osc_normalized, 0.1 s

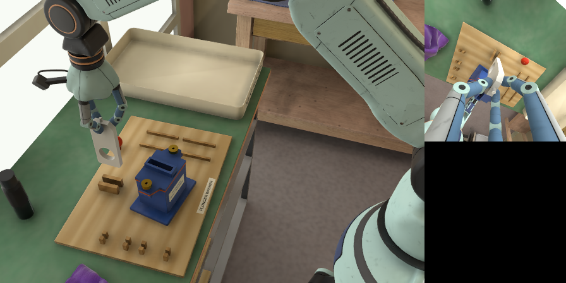R 558 172 222, 1 1 -100, 34 -94 0, 16, tips 0 -14 147, 15 9 148, -14 9 148. Base. Camera 4 525 814, 42 -55 -72, -79 -62 1

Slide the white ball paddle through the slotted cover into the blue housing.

[-0.105, -0.053, 0.073, 0.000, -0.006, -0.043, 0.98, 0.000, 0.000, 0.000, 0.000, 0.000, 0.000, 0.000, 0.000, 0.000, 0.000, 0.000, 0.000]
